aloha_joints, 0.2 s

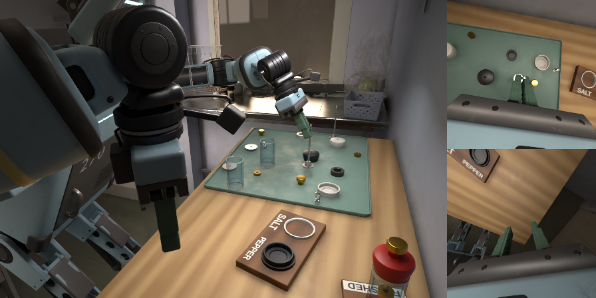R joints 141 66 -86 111 -74 108 -162, 438 -351 1041, 0 0 -100, 49 -87 0, 39. L joints 118 44 -78 100 -109 77 39, 627 199 957, 48 -15 -87, -29 -96 0, 4. Torso joints 357. Base. Camera 579 -619 1272, -22 89 -41, 98 21 -5
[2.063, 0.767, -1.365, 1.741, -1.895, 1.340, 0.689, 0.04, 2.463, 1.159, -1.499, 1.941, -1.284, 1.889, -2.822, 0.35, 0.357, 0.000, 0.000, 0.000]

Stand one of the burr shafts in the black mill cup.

[2.107, 0.739, -1.359, 1.741, -1.869, 1.380, 0.712, 0.00, 2.465, 1.159, -1.498, 1.939, -1.282, 1.891, -2.823, 0.35, 0.356, 0.000, 0.000, 0.000]
